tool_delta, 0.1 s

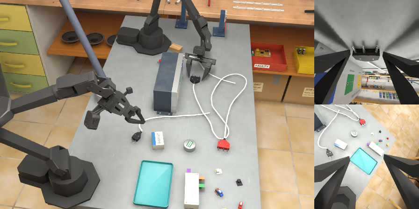R -70 805 773, 59 81 6, 51 -31 -81, 66. L 181 1092 1323, -24 75 -62, 93 0 -36, 63. Camera 1107, 0 69 72, 100 1 0

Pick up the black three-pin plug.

R500500500500500500500 L500501500500500500489
